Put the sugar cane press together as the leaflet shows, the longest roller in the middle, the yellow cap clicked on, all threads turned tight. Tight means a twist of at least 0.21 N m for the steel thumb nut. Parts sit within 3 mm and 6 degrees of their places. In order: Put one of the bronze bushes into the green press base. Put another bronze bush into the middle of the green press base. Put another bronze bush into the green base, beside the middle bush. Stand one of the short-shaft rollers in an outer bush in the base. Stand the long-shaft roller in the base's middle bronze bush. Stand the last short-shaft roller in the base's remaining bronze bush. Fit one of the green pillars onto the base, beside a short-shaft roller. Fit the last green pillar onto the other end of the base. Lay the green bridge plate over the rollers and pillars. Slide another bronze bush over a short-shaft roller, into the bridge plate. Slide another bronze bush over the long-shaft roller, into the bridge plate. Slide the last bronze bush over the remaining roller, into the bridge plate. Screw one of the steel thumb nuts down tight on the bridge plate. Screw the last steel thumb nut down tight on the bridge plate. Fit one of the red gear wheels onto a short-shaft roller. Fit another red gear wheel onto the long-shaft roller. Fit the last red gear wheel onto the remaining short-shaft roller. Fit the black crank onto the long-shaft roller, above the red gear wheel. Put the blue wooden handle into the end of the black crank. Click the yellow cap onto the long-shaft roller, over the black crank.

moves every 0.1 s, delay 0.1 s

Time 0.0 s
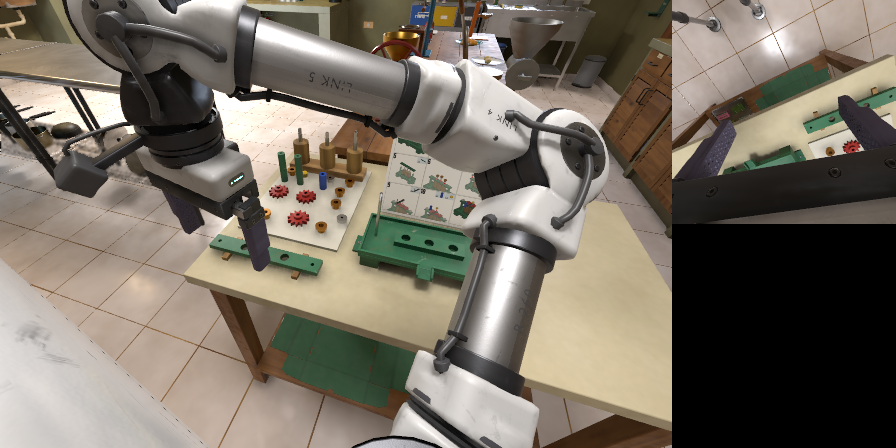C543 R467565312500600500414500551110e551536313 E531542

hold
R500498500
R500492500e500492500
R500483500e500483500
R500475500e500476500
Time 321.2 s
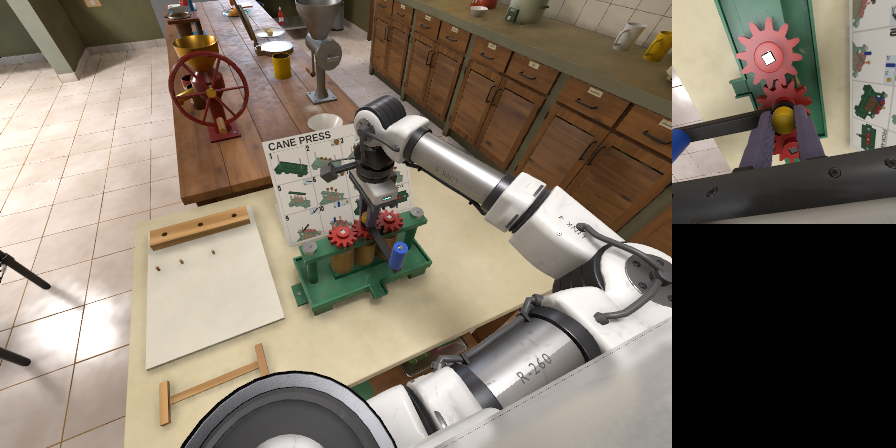C549 R518616356499600502461498592022e575567286 E478549

R501505499
R501501498
R501498497
R501499498
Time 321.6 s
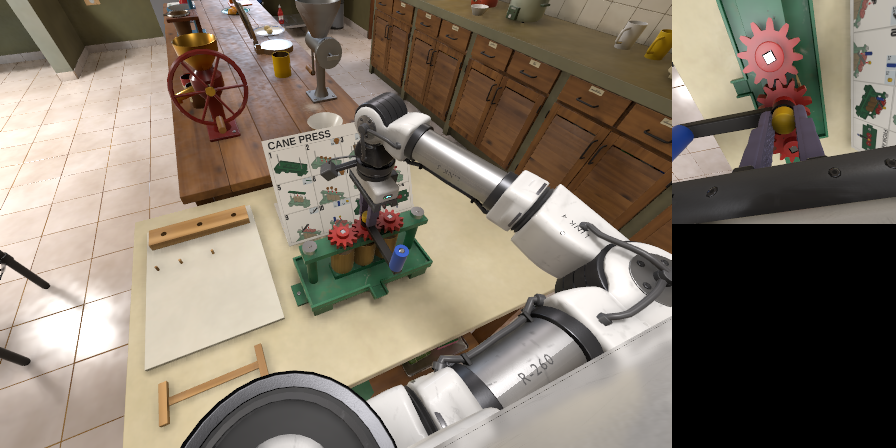C549 R519615355499600501461499592022e575566285 E478549

hold
hold
hold
R500502499500500500512
hold
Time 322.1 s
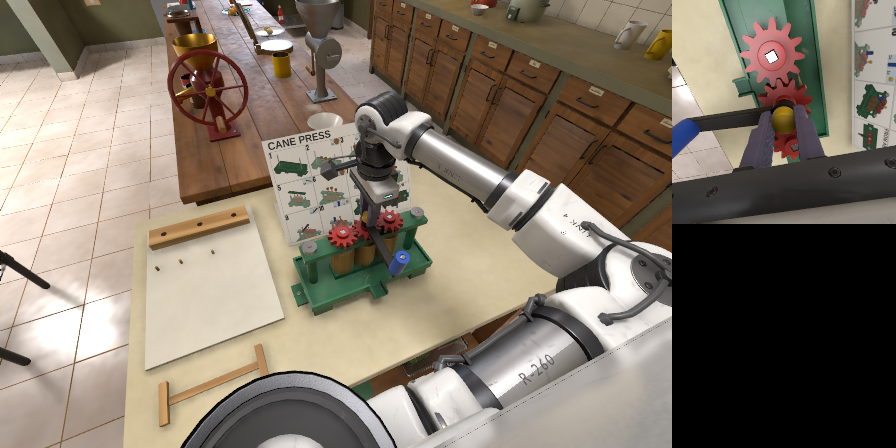C549 R519615355499600500461499592022e575566285 E478549

hold
hold
R500500501
R500495500
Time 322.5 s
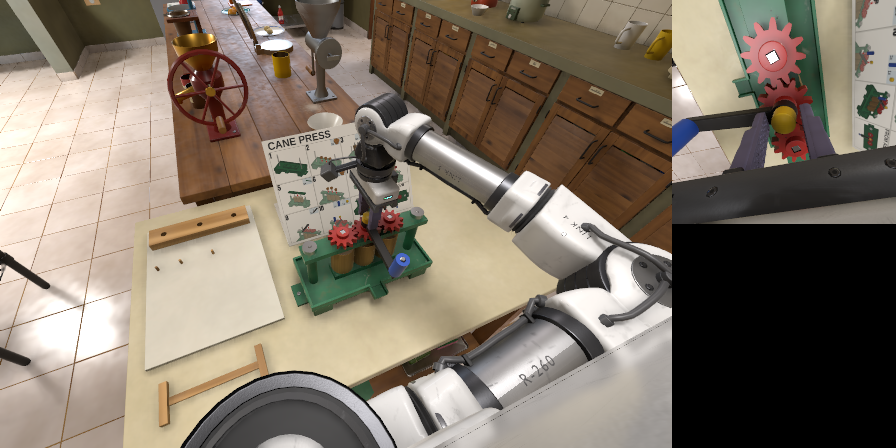C549 R519615355499600500461499592034e576566285 E478549

R500490500
R500484500
R500482500500500499500
R499487500
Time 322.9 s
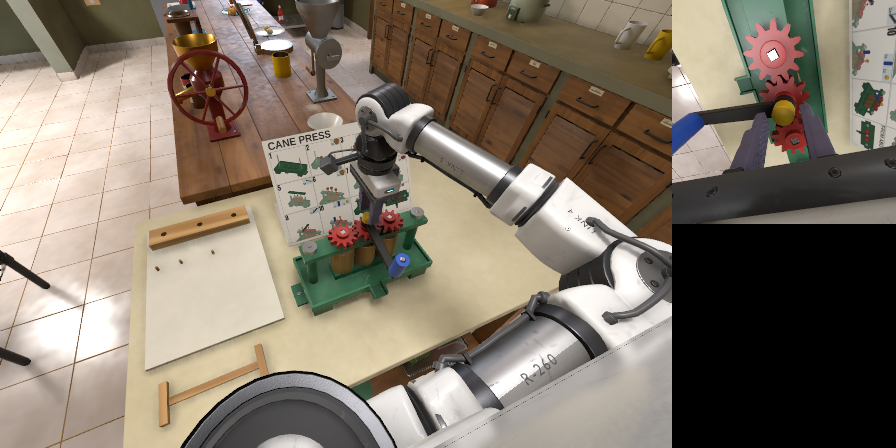C549 R519610355499600501461499592034e575564285 E478549

R500495500
hold
hold
hold
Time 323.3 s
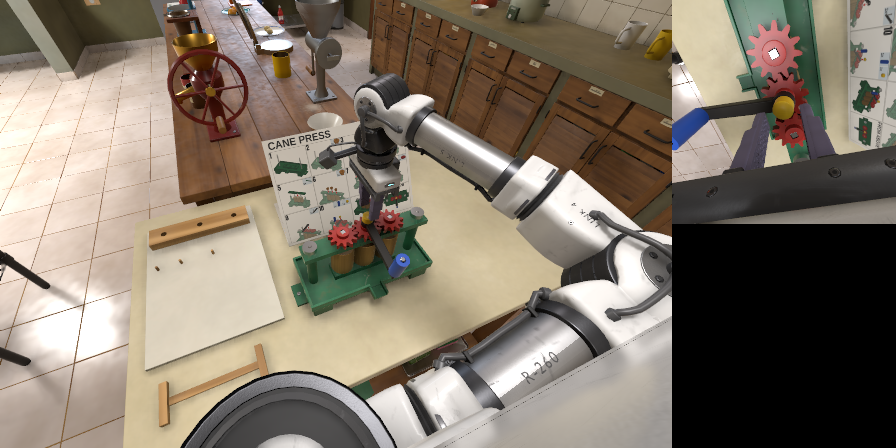C549 R519608355500600500461500592034e575562285 E478549

R500501500500500500466
hold
hold
hold
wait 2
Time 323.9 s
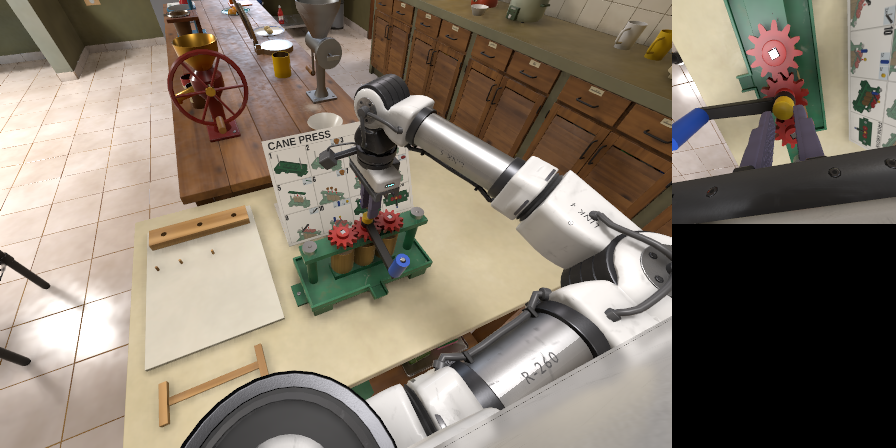C549 R519608355500600500461500592014e575562285 E478549

hold
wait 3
R500501500
R500503500
R500505500
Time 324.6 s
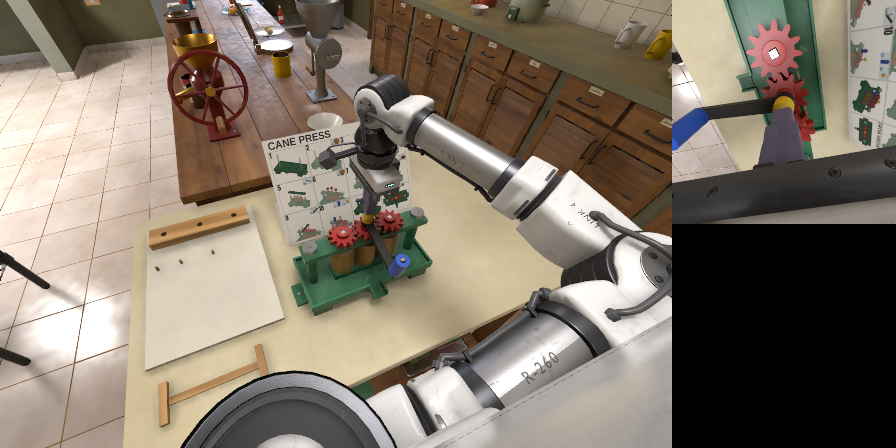C549 R519609355500600500461500592000e575562285 E478549

R500506500
R500507501
R500507501
R500508501
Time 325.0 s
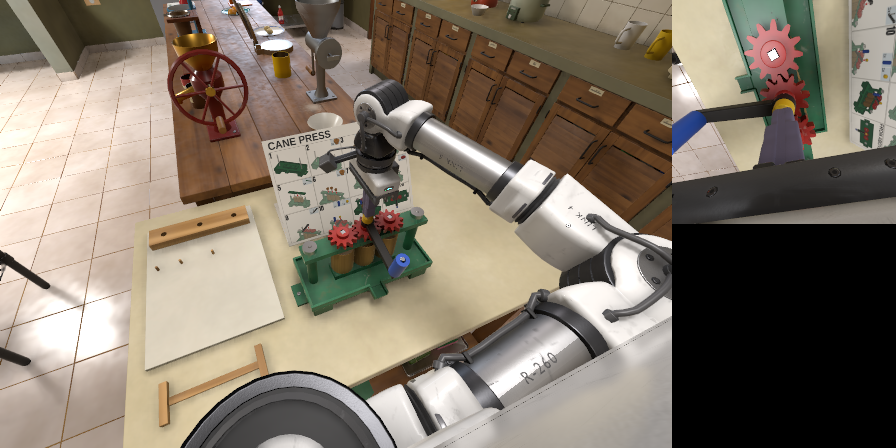C549 R519610355500600501461500592000e575563285 E478549

R501510501
R501512500
R501514499
R500516499
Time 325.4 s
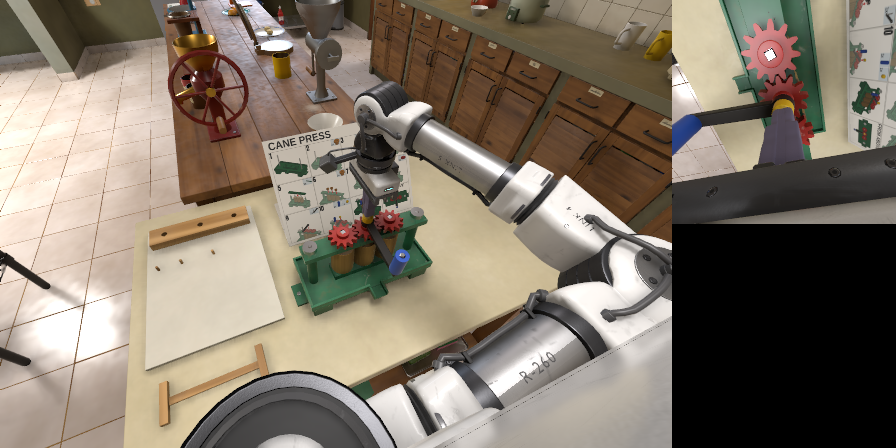C549 R519611356500600501461499592000e575564286 E478549

R501518500498500500500
R501520500
R500502502500500500500
R501502500499500500500
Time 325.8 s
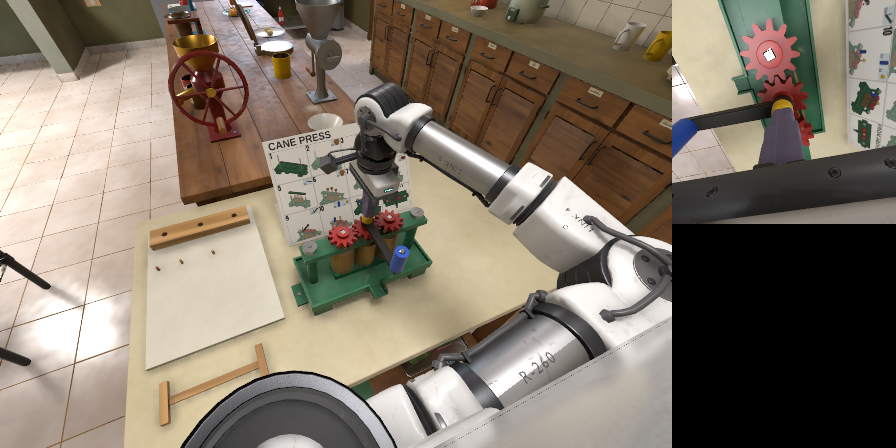C549 R519612356500600502461498592000e575564286 E478549

hold
hold
hold
R500502500
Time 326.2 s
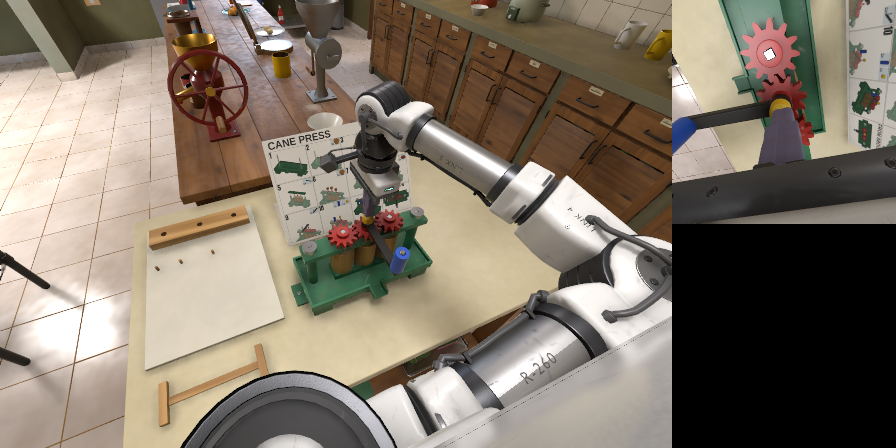C549 R519611356500600502461498592000e575564286 E478549

hold
hold
R500503499499500499500
R500505498
R500504499
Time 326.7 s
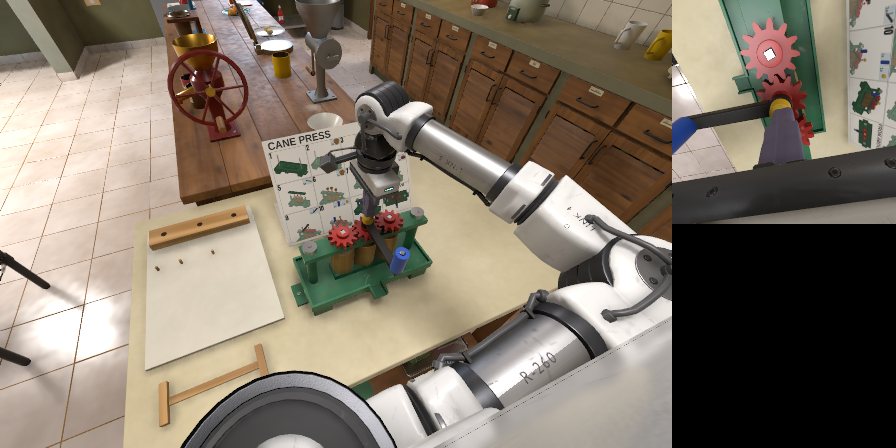C549 R519611356500600501461499592000e575564286 E478549

R500502499
R500499499
R500495499
R500494499
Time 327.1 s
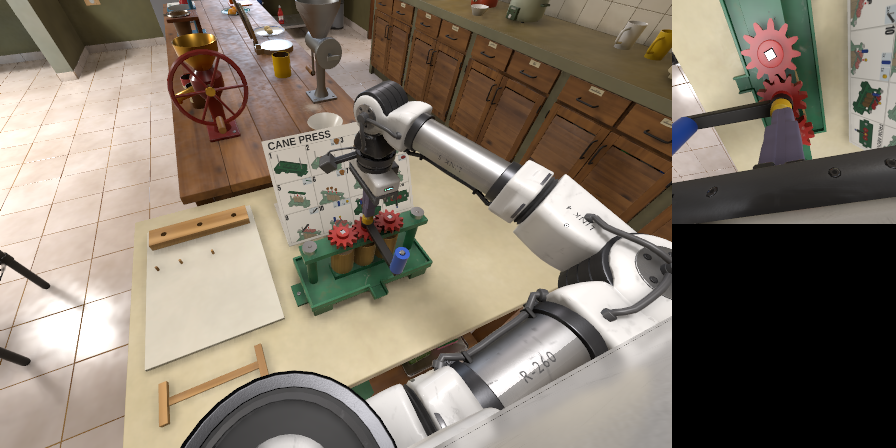C549 R519611355500600501461500592000e575563285 E478549

hold
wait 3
R500500500500500500538
hold
hold
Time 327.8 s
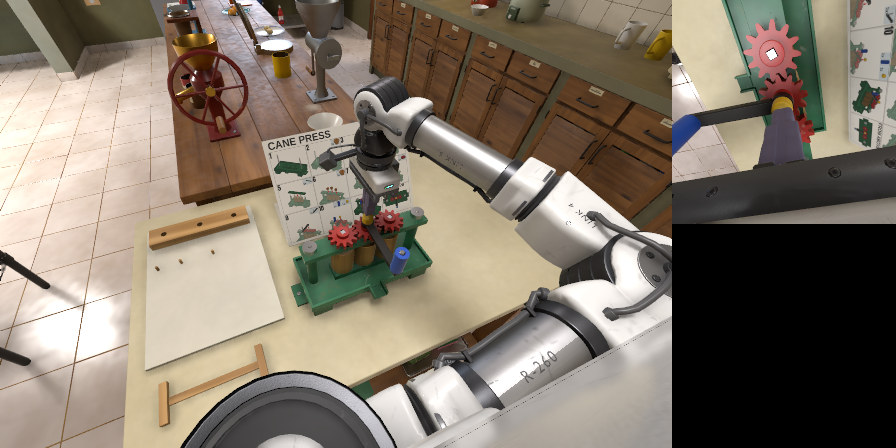C549 R519610355500600500461500592000e575562286 E478549

hold
hold
hold
hold
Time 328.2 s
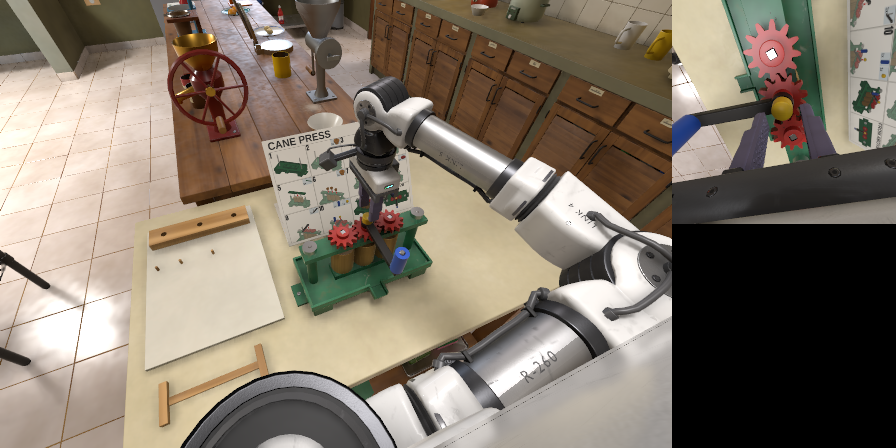C549 R519610355500600500461500592038e575562286 E478549

R500504499
R500509498
R500513499
R500513500
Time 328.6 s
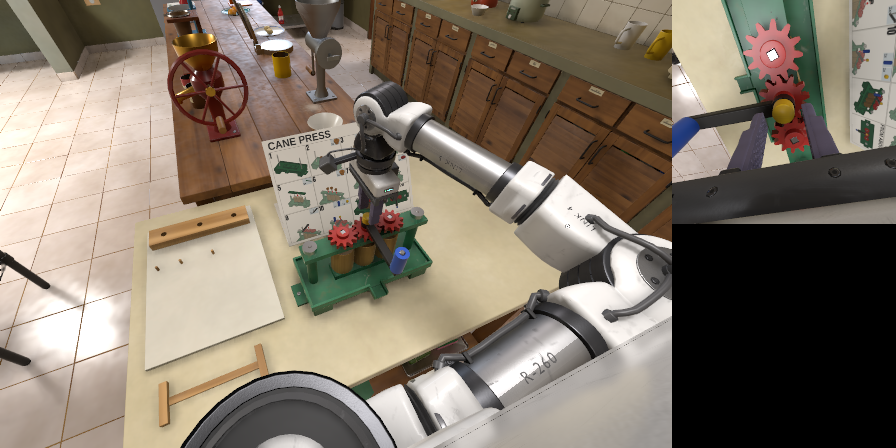C549 R519612355500600500461500592038e575563285 E478549

R500509500
hold
hold
R500500500500500500462
hold
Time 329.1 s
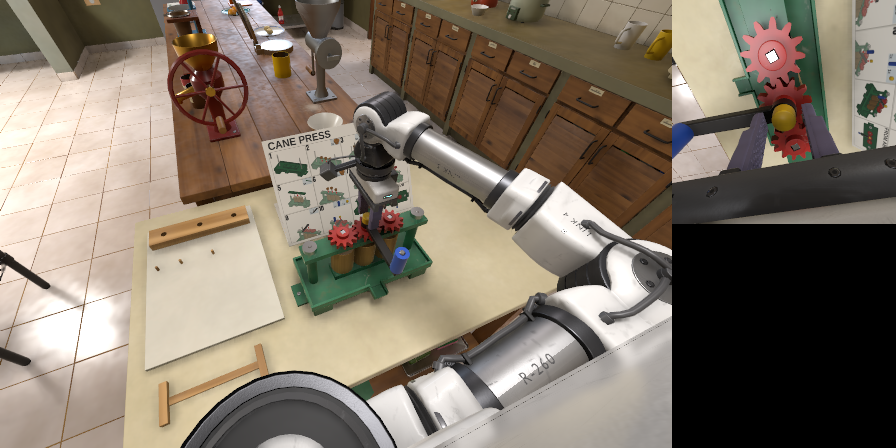C549 R519615355500600500461500592038e575565285 E478549

hold
hold
hold
hold
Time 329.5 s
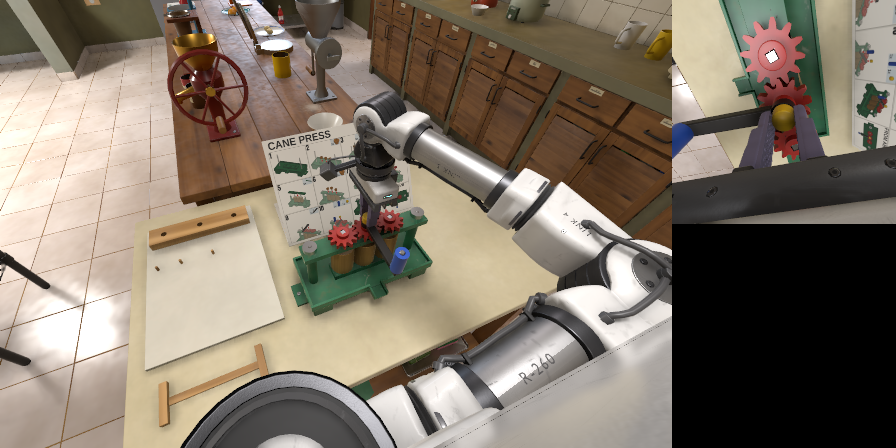C549 R519615355500600500461500592022e575565285 E478549

hold
hold
R500499500
hold
hold
hold
hold
hold
R500499500500500500522
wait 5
R500498500
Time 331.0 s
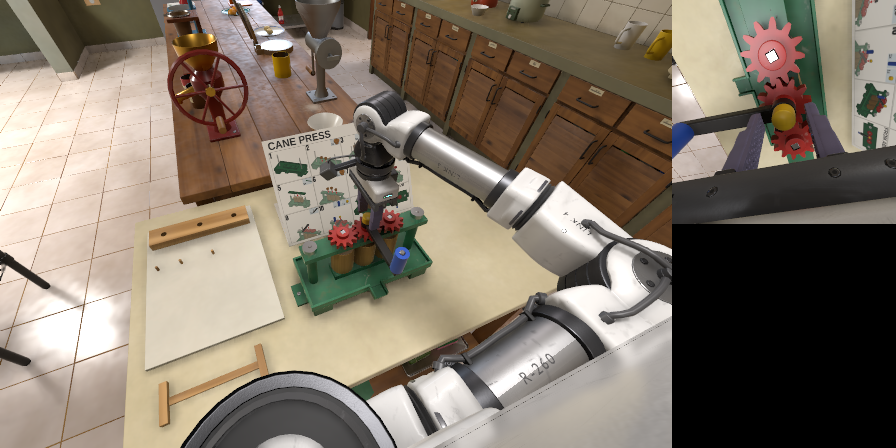C549 R519615355500600500461500592044e575565285 E478549

R500490500
R502479500
R506467502
R511461505e497472496
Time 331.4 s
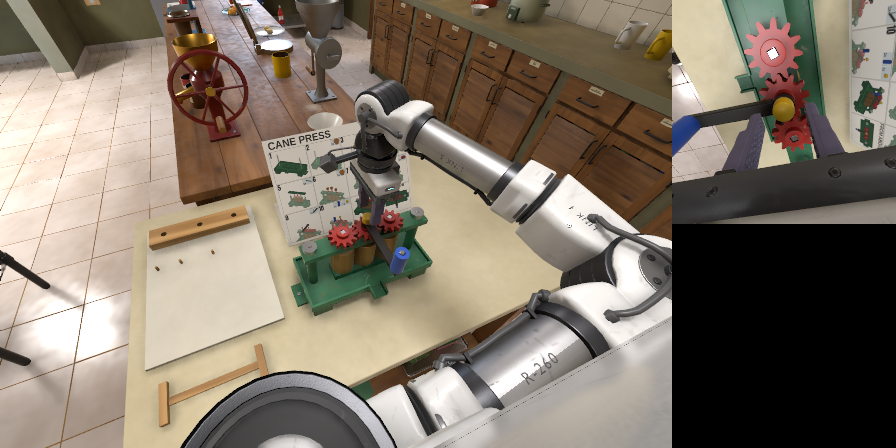C549 R519609355500600500461500592044e575563285 E478549

R516461508e496466493
R520465509e496473494
R519474508e497486497
R514483506e499493498
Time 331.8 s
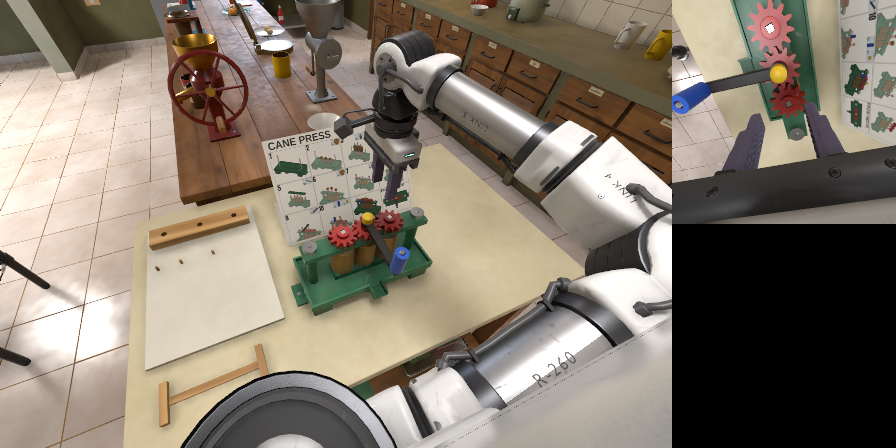C549 R526594358500600500461500592044e574552283 E478549

R508492503
hold
hold
hold
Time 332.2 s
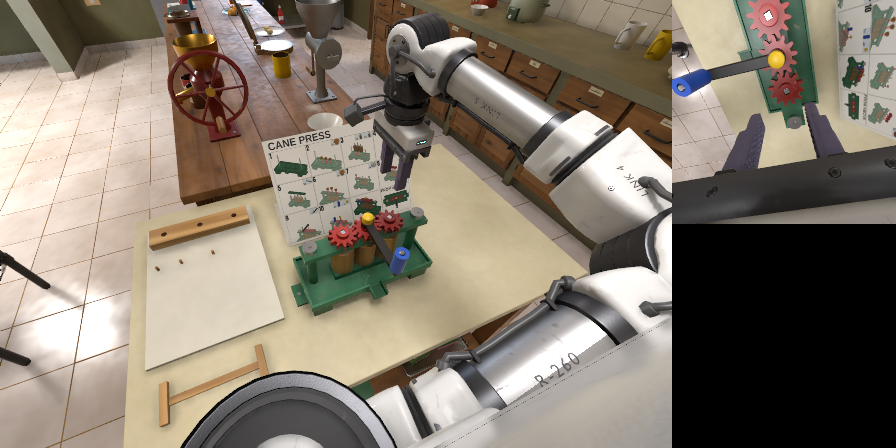C549 R529591359500600500461500592044e573550283 E478549

hold
hold
hold
hold
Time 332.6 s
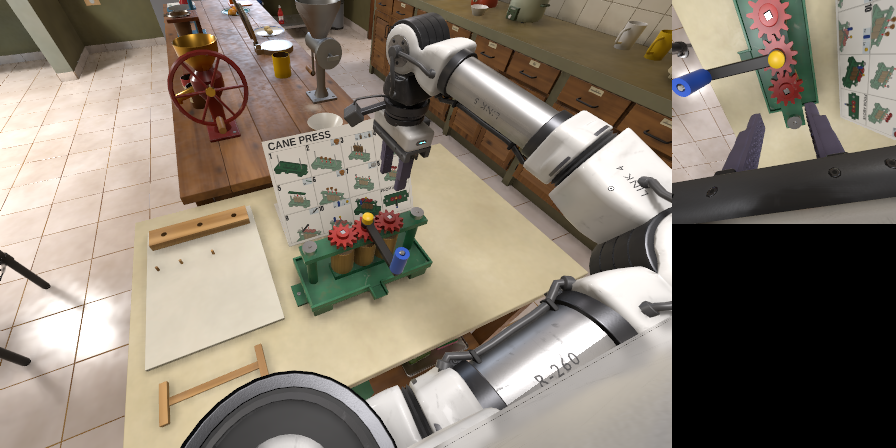C549 R529591359500600500461500592044e573550283 E478549

hold
hold
hold
hold
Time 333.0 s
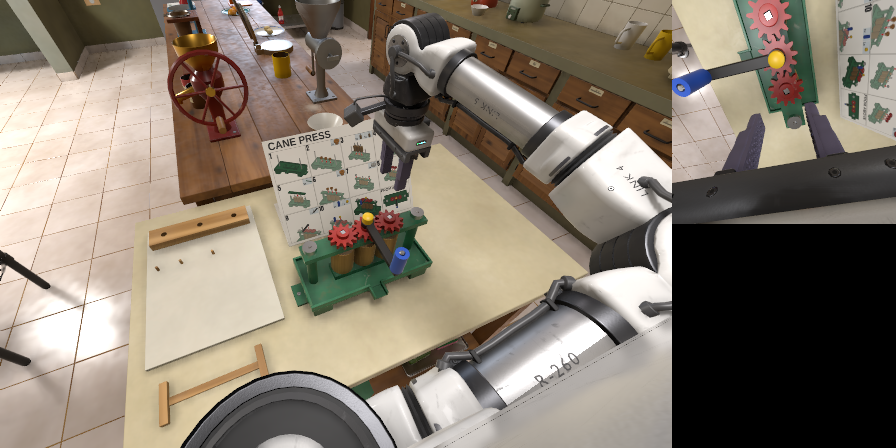C549 R529591359500600500461500592044e573550283 E478549

done
